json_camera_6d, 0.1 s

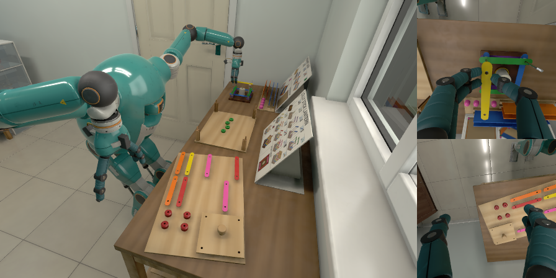R -226 93 584, -3 82 57, 38 -52 77, 126, tips 0 -75 146, 12 74 147, -12 74 147. L 177 -388 1494, -1 82 57, 32 -53 78, 14, tips 0 16 145, 12 -15 146, -12 -15 146. Base. Camera 666, 3 -82 -57
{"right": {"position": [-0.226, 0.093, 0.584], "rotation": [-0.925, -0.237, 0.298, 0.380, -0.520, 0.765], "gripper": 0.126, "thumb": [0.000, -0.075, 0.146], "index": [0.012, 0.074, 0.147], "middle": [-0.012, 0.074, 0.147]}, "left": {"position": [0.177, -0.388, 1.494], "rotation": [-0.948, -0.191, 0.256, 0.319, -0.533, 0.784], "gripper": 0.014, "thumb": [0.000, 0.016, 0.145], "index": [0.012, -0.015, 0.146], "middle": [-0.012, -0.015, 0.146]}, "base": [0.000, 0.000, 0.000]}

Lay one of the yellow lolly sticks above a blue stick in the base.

{"right": {"position": [-0.226, 0.093, 0.584], "rotation": [-0.925, -0.237, 0.298, 0.380, -0.520, 0.765], "gripper": 0.126, "thumb": [0.000, -0.075, 0.146], "index": [0.012, 0.074, 0.147], "middle": [-0.012, 0.074, 0.147]}, "left": {"position": [0.177, -0.383, 1.497], "rotation": [-0.948, -0.192, 0.256, 0.319, -0.533, 0.784], "gripper": 0.000, "thumb": [0.000, 0.008, 0.142], "index": [0.012, -0.009, 0.144], "middle": [-0.012, -0.010, 0.144]}, "base": [0.000, 0.000, 0.000]}
